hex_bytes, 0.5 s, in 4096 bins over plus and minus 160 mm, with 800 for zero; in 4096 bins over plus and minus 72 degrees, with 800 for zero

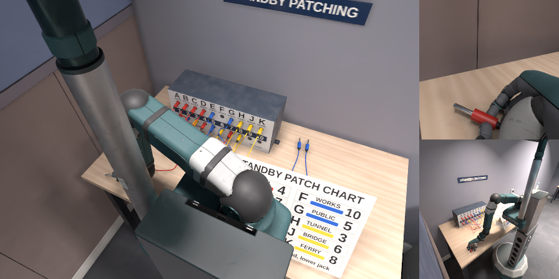R -432 967 647, -60 80 -11, -23 -4 97, 2, tips 19 34 106, 18 57 108, 7 44 65. Base. Camera 963, -3 76 65, 100 5 0

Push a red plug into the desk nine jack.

9678254D0812812890FFF7EE79D8587F385285C80080D7DA800800800
